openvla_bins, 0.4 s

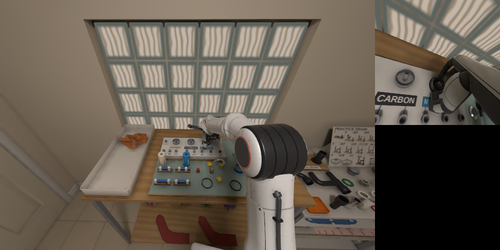R 131 127 930, -5 80 60, 35 -54 76, 31, tips 22 30 156, 23 102 157, 9 63 92, -14 59 82, -31 59 74. Base. Camera 697, 0 -81 -58

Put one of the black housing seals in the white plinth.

128 118 121 128 128 128 62 127 123 131 127 133 131 128 128 128 128 128 128 128 128 128 128 128 128
